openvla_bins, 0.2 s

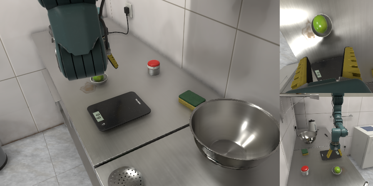R -160 -93 1051, 6 81 58, 88 -32 36, 92. Camera 635, -5 -81 -58

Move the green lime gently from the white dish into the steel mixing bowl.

113 114 154 130 128 128 255
